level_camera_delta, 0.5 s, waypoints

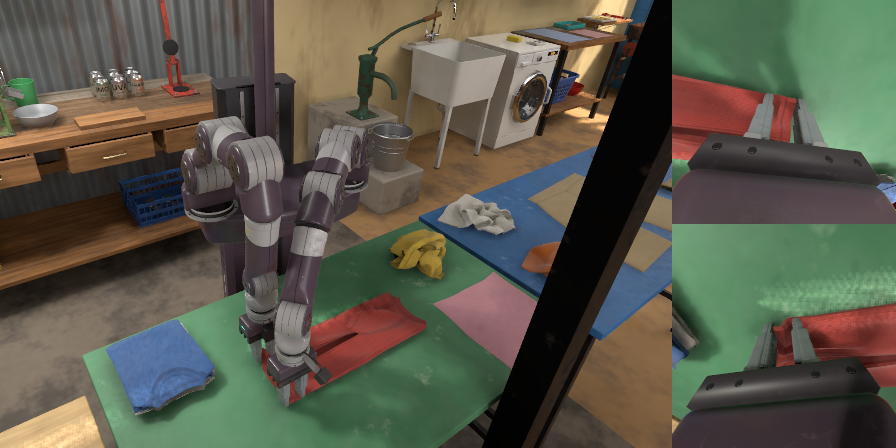R -121 893 797, 0 100 0, 80 0 60, 25. L -44 893 681, 0 100 -1, -80 0 -60, 31. Base. Camera 1709, 3 55 84, 100 -6 0

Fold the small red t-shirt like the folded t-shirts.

R499502500500500500481 L500503500500500501478 B500500500
